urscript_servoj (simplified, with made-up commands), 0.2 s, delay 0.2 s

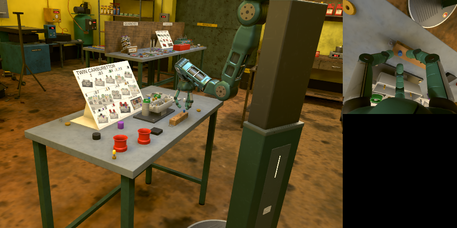R joints -18 6 106 -40 -99 -113, 427 41 70, 0 0 -100, -50 87 0, 34, tips 0 -25 152, 22 13 152, -22 13 152. Torso joints 816. Base. Camera -726 887 545, 78 -52 -35, -53 -85 7
servoj([-0.3176, 0.1071, 1.8492, -0.6911, -1.7358, -1.9741])
rq_move(196)
set_thumb([0.000, -0.025, 0.152])
set_index([0.022, 0.013, 0.152])
set_middle([-0.022, 0.013, 0.152])
set_torso([0.816])
set_base([0.000, 0.000, 0.0000])

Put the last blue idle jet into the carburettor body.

servoj([-0.3154, 0.0931, 1.7860, -0.6838, -1.6752, -1.9265])
rq_move(220)
set_thumb([0.000, -0.017, 0.152])
set_index([0.017, 0.009, 0.152])
set_middle([-0.015, 0.009, 0.152])
set_base([0.000, 0.000, -0.0001])
